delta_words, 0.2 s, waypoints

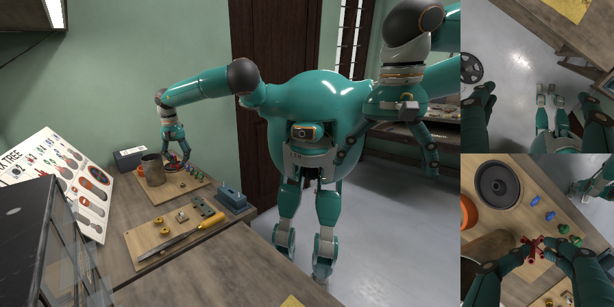R -228 324 743, 0 100 0, 99 0 -16, 18, tips 0 -18 145, 12 17 146, -12 17 146. L 278 199 376, 0 100 0, -91 0 41, 126, tips 0 75 145, 12 -74 147, -12 -74 147. Base. Camera 415, -3 38 92, 100 8 0

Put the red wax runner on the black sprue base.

R left 20 up 2 away 44 tipaway 0 close 15t500507497i500493498m500493498 L right 0 tipaway 0 B500500500
